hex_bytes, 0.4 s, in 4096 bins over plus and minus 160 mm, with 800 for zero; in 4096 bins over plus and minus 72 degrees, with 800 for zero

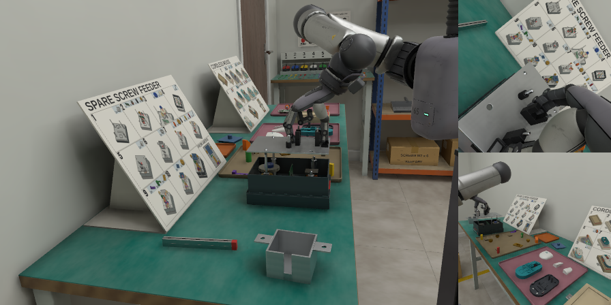R 155 227 791, 0 100 2, -96 -1 27, 46, tips 13 7 104, 21 67 105, 5 66 106, -8 36 47. Base. Camera 369, -2 30 95, 100 6 0

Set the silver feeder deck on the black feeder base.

7FC8048318008008009C2800800800800800800800800800800800800800800800
